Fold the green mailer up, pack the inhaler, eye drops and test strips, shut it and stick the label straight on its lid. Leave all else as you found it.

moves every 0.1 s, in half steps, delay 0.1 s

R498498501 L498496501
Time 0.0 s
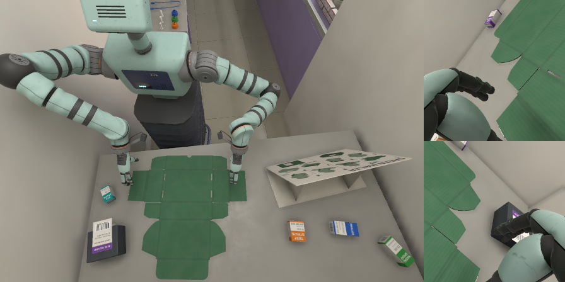C563 R416683308500600500490500401081t513490603i518589604m503590605e366590351 L517695311500600500510500600081t513510603i518411604m503411605e560671392

R508494469502498496500 L486496499500496500500
R521490417507494489500 L469496495500492500500
R527488384508490485500 L457496490503490500500
R530488375507490484500 L453496488503490500500
R531488373506490482500 L451496489501490502500
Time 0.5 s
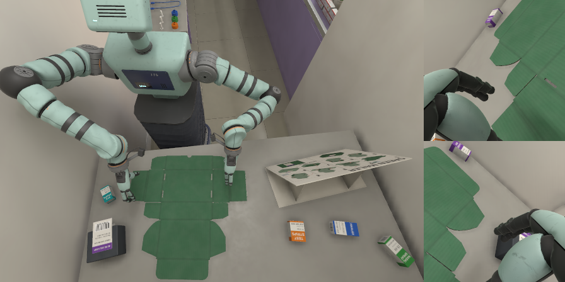C563 R421682289507600506495506400081t513490603i518589604m503590605e365596346 L510695309500600501504499600081t513510603i518411604m503411605e559670386

R531486376504490483500 L454496492501488502500
R522488412502492487500 L468496496501492502500
R508492464 L484496500
R500494494497500497500 L495496504500500500500
hold
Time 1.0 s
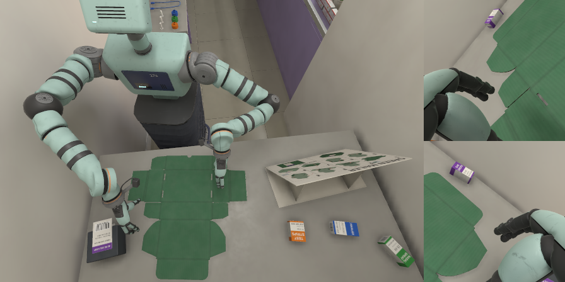C563 R428680266517598511502511401081t513490603i518589604m503590605e371613339 L502695307499600502497498600081t513510603i518411604m503411605e557669376

hold
hold
L497496500
R497496503 L497494503
R497494505
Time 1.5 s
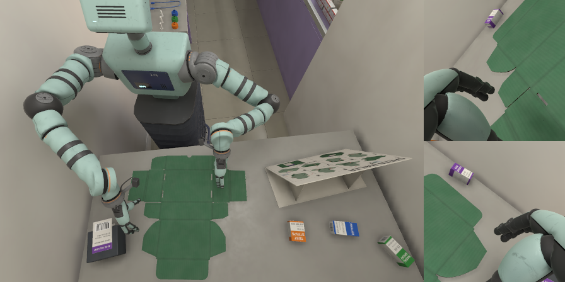C563 R427680266517598510502510401081t513490603i518589604m503590605e370613339 L502694307499600503497497600081t513510603i518411604m503411605e556669376

hold
hold
hold
R498496501 L498496501
R498484504e501498502 L497486503e504474499
R498468504497500500500e501486504 L497468503e510438499
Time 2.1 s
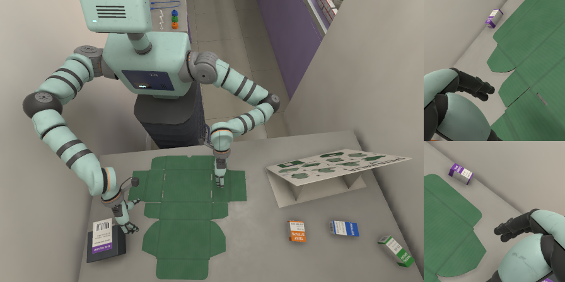C563 R427679267517598510502510401081t513490603i518589604m503590605e370612339 L502694307499600503497497600081t513510603i518411604m503411605e557666376

R498452504e505474509 L498454504498500501500e511418501
R498446507e508472509 L500446506e510414499
R498450507e507476508 L500448503e504428499
R498454501e509476508 L498454501e500440500
R497460500e512476508 L497458500e497446500
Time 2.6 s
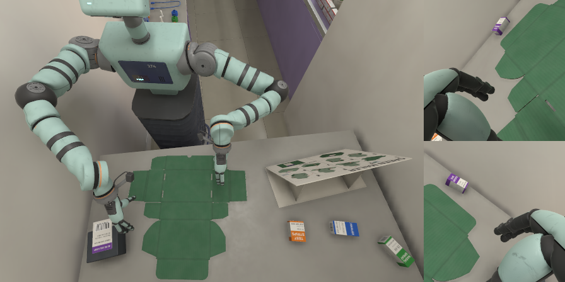C563 R427666267517598509502509400081t513490603i518589604m503590605e371603342 L502681307499600502497498600081t513510603i518411604m503411605e559644377

R498460501e512474508 L498458501e497448500
R497460503e511474507 L498456501e497448500
R497460503e511474507 L498458504e497450500
R498462504e512476505 L497460503e497452500
R497466503500500500500e511480504 L498466501e497454500
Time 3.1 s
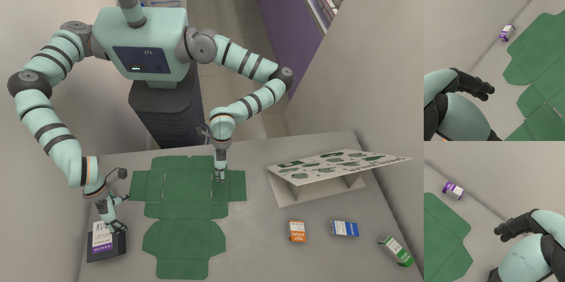C563 R427656267517598509502509400081t513490603i518589604m503590605e373597343 L502671307499600502497498600081t513510603i518411604m503411605e559632377

R497476503e511486504 L498474501e497460500
R498490501502500499500 L498488501502500499500e497476497
R498498501 Le496494495
hold
hold
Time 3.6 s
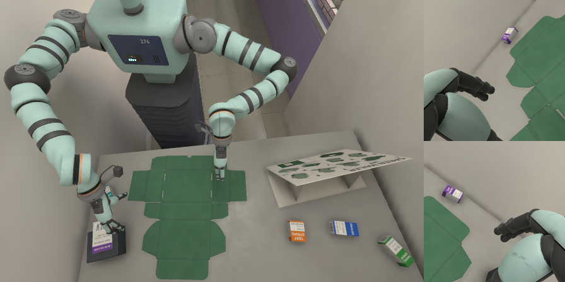C563 R428652267518598510502510401081t513490603i518589604m503590605e375593344 L502667307499600503497497600081t513510603i518411604m503411605e559624377

hold
hold
B502507503
B505521507
B508536512
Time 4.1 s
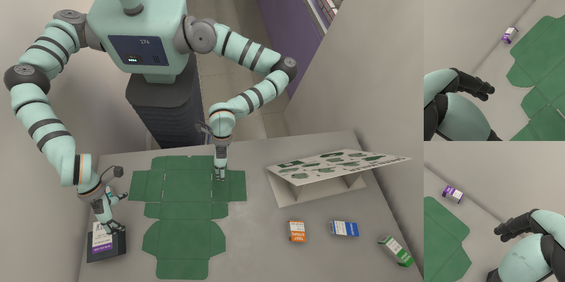C563 R428652266518598510503510401081t513490603i518589604m503590605e376593344 L502666307500600503496497600081t513510603i518411604m503411605e560624377

B510546515
B511551517
B510550517
B509543515
B507532511
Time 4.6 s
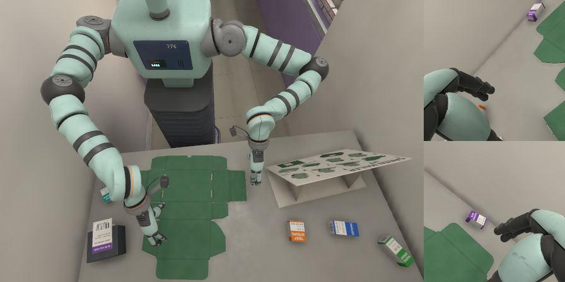C563 R463653258516598512508510401081t513490603i518589604m503590605e404593333 L535668303498600503491497600081t513510603i518411604m503411605e586624377

B504517506
hold
hold
hold
hold
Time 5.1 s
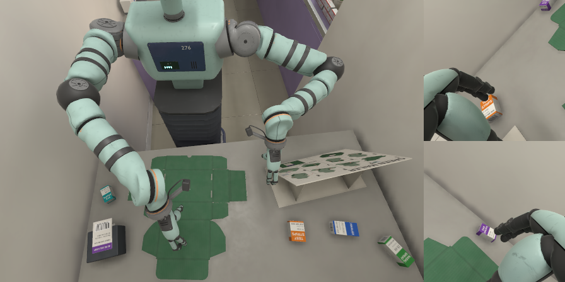C563 R472652257517598512510510401081t513490603i518589604m503590605e414593330 L543666303500600503489497599081t513510603i518411604m503411605e596624377

hold
hold
hold
hold
hold
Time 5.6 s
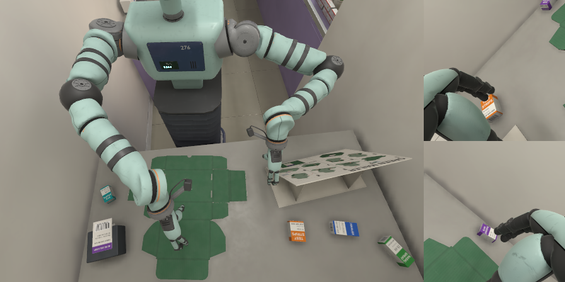C563 R475652257516598512510510401081t513490603i518589604m503590605e415593330 L545667303499600503489497599081t513510603i518411604m503411605e596624378

hold
R501498504
R512498505500502494500
R524498506501506483500
R536498508504508471500
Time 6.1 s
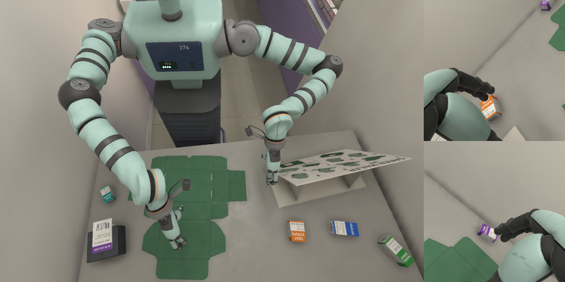C563 R476652257520597512509510401081t513490603i518589604m503590605e415594330 L545667303499600503489497599081t513510603i518411604m503411605e596624378

R549496511507512459500e499520498
R560490512508516448500e500520497
R571480513514522436500e497528497
R578466515520526425500e496536495
R578456515527530414500e496538495
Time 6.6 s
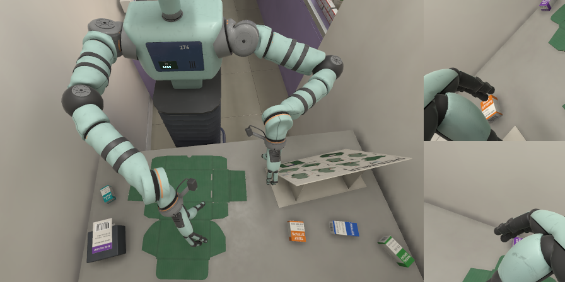C563 R492650259559580513501516401081t513490603i518589604m503590605e414598329 L544667303499600503489497599081t513510603i518411604m503411605e596624378

R570438508533534403500e495542497
R555422503541536394500e495546497
R532410494549536385500
R501402483557538375500
R467402473563538367500e489556502
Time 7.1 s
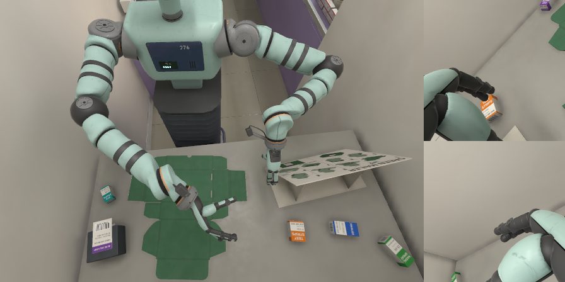C563 R510630259600497500501551414081t513490603i518589604m503590605e412609329 L544667303499600503489497599081t513510603i518411604m503411605e596624378

R432414463566536362500e488558505
R400434460564534356500e488560508
R370458459559534350500e491562511
R350486463552534348500e493562514
R342514475541534351500e496556514
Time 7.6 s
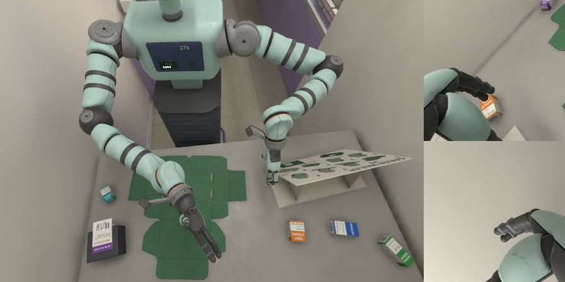C563 R487608246521420444559556442081t513490603i518589604m503590605e408623330 L544667303499600503489497599081t513510603i518411604m503411605e596624378

R351538488528532360500e499550514
R374550500513528373500e505540512
R400552506500524387500e509528511
R421552509491518397500e512522508
R435558513486516404500e511522509
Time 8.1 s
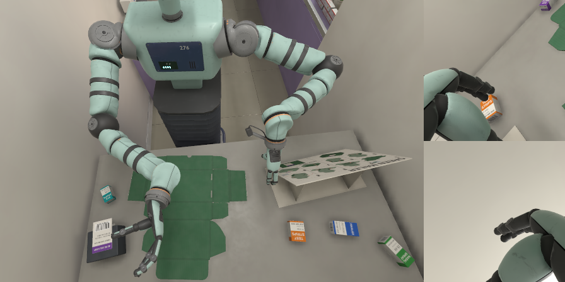C563 R446621242425480438566472430081t513490603i518589604m503590605e407636334 L544667303499600503489497599081t513510603i518411604m503411605e596624378

R435582519492520402500e509532513
R424636531509530390500e502554524
R421686552528540382500e496572538
R433700573540544387500e491578547
R451684587543546397500e490574550
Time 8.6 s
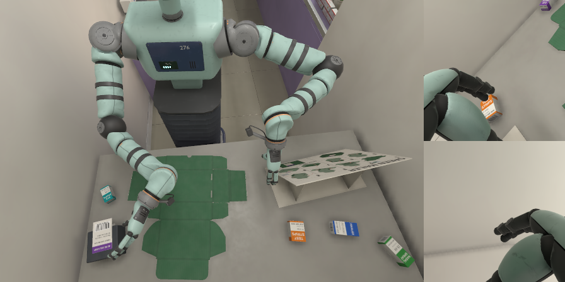C563 R429655250427554459503442419081t513490603i518589604m503590605e406648339 L544667303499600503489497599081t513510603i518411604m503411605e596624378

R467658594542546411500e492564549
R477628590538544428500e492554546
R486600583533540440500e495544544
R491578573528534450500e496538538
R491556560523530459500e496528532
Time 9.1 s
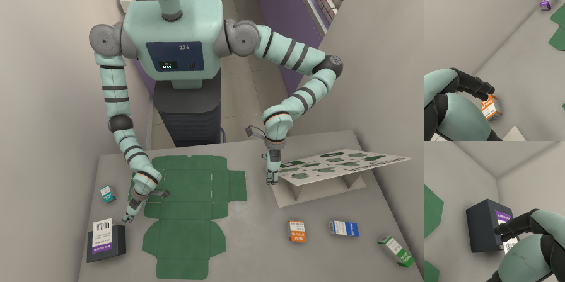C563 R422697275485599507440497420081t513490603i518589604m503590605e403665353 L544667303499600503489497599081t513510603i518411604m503411605e596624378

R492538546518522472500e497520524
R495524534511514482500e497512515
R497510518507508489500
R498502507
hold
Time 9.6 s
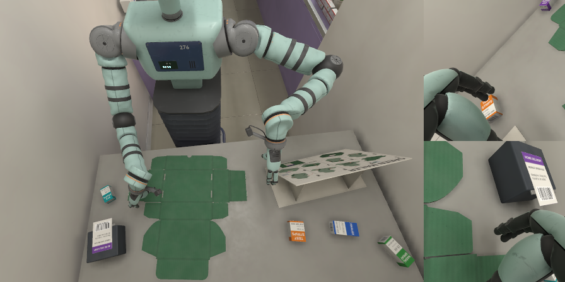C563 R422708287512597522429524434081t513490603i518589604m503590605e402671360 L544667303499600503489497599081t513510603i518411604m503411605e596624378

hold
hold
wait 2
R498496504
hold
R500496503
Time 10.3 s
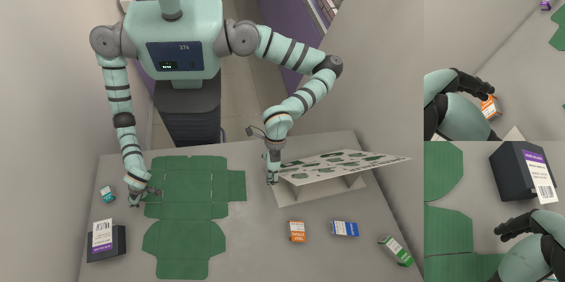C563 R422708287512597522429524434081t513490603i518589604m503590605e402671360 L544667303499600503489497599081t513510603i518411604m503411605e596624378

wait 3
Lm500501500
Li498500500m500516499
Li497500500m500537488
Li496500500m501547468
Li497500500m502537463
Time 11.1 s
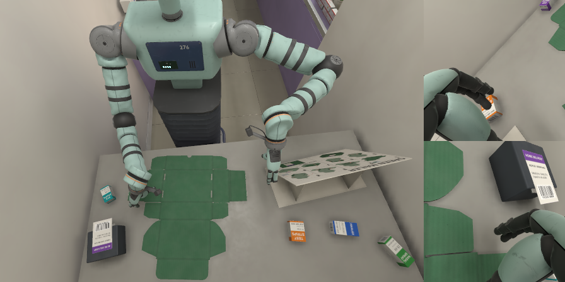C563 R422708287512597522429524434081t513490603i518589604m503590605e402671360 L544667303499600503489497599074t513510603i516411604m503437600e596624378

Li498500500m501517472
hold
Lm500502494
Lm500500496
Rm500498500
